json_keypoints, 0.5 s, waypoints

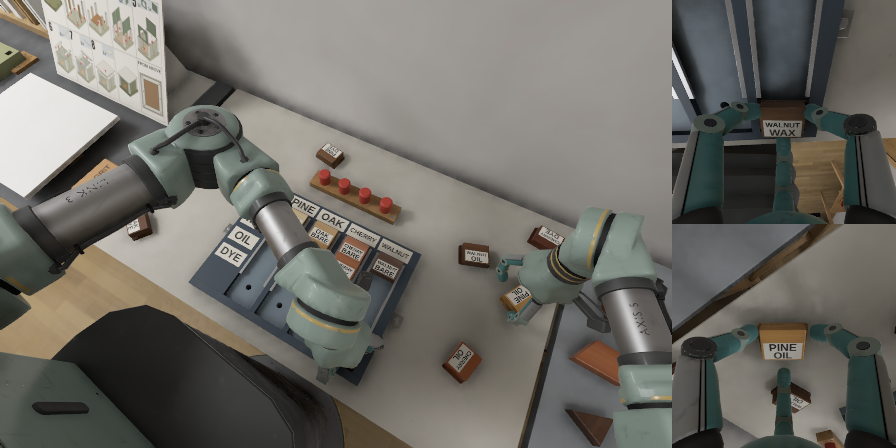R 593 -316 22, -1 0 -100, -58 82 0, 67, tips 0 -42 146, 36 20 146, -36 21 146. L 319 -101 42, -1 -8 -100, 60 -80 6, 46, tips 0 33 147, 31 -19 147, -20 -12 144. Base. Camera 253 -149 655, 37 28 -88, 58 -81 -2
{"right": {"points": [593.8, -315.5, 142.0, 618.0, -351.0, 21.9, 568.1, -280.2, 22.2], "thumb": [0.0, -41.5, 146.5], "index": [35.9, 20.3, 146.5], "middle": [-35.7, 20.5, 146.2]}, "left": {"points": [320.5, -91.6, 161.8, 339.1, -127.6, 44.1, 299.5, -75.2, 40.2], "thumb": [0.0, 33.2, 146.6], "index": [30.9, -18.7, 146.5], "middle": [-19.8, -12.3, 144.5]}, "base": [0.0, 0.0, 0.000]}

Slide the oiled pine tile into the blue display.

{"right": {"points": [594.1, -315.2, 141.9, 618.4, -350.7, 21.8, 568.4, -279.9, 22.0], "thumb": [0.0, -41.6, 146.4], "index": [35.7, 20.1, 146.5], "middle": [-35.7, 20.4, 146.7]}, "left": {"points": [321.6, -97.4, 157.4, 334.6, -119.3, 37.5, 304.3, -78.8, 37.4], "thumb": [0.0, 20.8, 142.8], "index": [16.9, -4.7, 140.5], "middle": [-17.8, -10.3, 143.5]}}
